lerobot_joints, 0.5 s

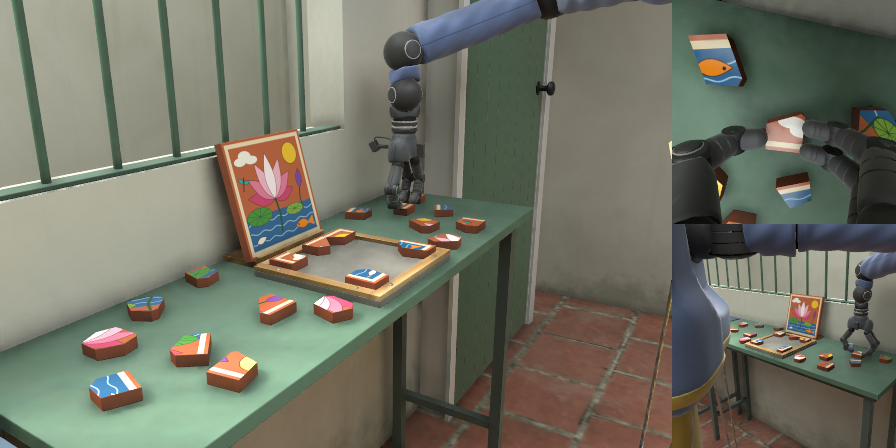R joints 98 91 -116 113 -72 -8 -127, 485 -666 818, 1 0 -100, -53 -85 -1, 38, tips 0 -31 159, 15 30 160, -15 30 160. Torso joints 716. Base. Camera 753 712 1189, -7 -96 -28, -100 8 -2
{"j1.pos": 97.6, "j2.pos": 91.1, "j3.pos": -116.0, "j4.pos": 113.0, "j5.pos": -72.2, "j6.pos": -7.7, "j7.pos": -127.3, "grip.pos": 25, "thumb_x.pos": 0.0, "thumb_y.pos": -30.8, "thumb_z.pos": 158.8, "index_x.pos": 15.2, "index_y.pos": 30.2, "index_z.pos": 160.0, "middle_x.pos": -15.2, "middle_y.pos": 30.1, "middle_z.pos": 159.9, "t1.pos": 716.5, "forward.pos": 0.0, "left.pos": 0.0, "turn_left.pos": 0.0}

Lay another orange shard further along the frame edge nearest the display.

{"j1.pos": 97.8, "j2.pos": 91.3, "j3.pos": -115.4, "j4.pos": 113.3, "j5.pos": -73.0, "j6.pos": -7.5, "j7.pos": -127.1, "grip.pos": 15, "thumb_x.pos": 0.0, "thumb_y.pos": -23.3, "thumb_z.pos": 156.1, "index_x.pos": 15.2, "index_y.pos": 25.5, "index_z.pos": 158.1, "middle_x.pos": -15.2, "middle_y.pos": 25.4, "middle_z.pos": 158.0, "t1.pos": 716.5, "forward.pos": 0.0, "left.pos": 0.1, "turn_left.pos": 0.0}
